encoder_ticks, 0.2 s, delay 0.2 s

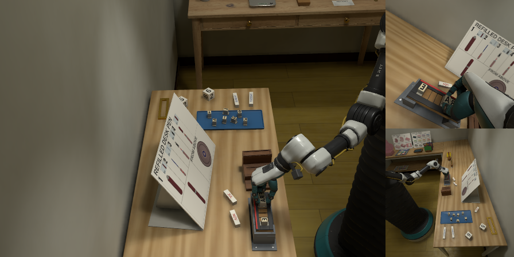R joints 33 -12 65 -32 -66 52, 632 -173 100, 12 12 -99, 76 -65 2, 7, tips 15 30 124, 16 59 126, 6 45 63, -10 43 56, -22 42 50. Torso joints 416. Base. Camera 1350 467 1237, -44 -62 -65, -79 62 -5
2427,1913,2785,1679,1301,2645,7,15,30,124,16,59,126,6,45,63,-10,43,56,-22,42,50,416,0,0,2048

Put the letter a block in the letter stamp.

2425,1914,2775,1677,1312,2651,0,17,42,121,18,48,122,6,45,62,-10,43,56,-22,42,51,416,0,0,2048
